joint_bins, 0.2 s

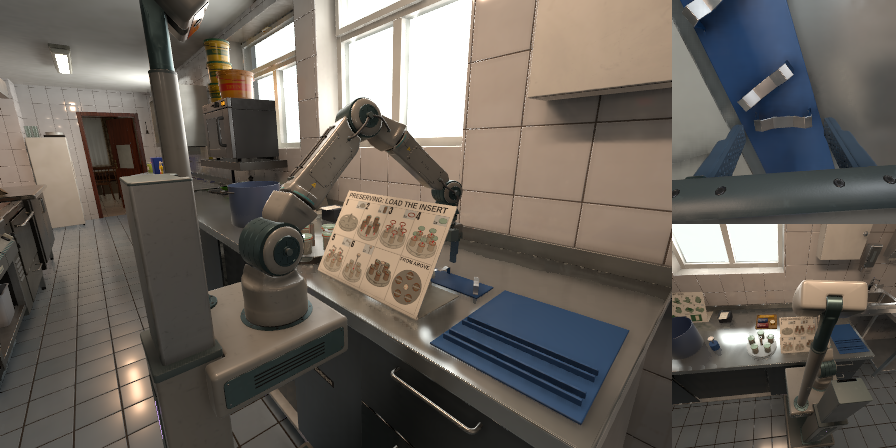R joints -5 40 -19 93 16 50 -97, 607 -76 56, -1 0 -100, 97 -23 -1, 81. Torso joints 564. Base. Camera -233 -610 429, 59 76 -25, 78 -62 -3

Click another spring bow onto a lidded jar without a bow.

129 133 130 130 129 122 127 187 128 128 128 128
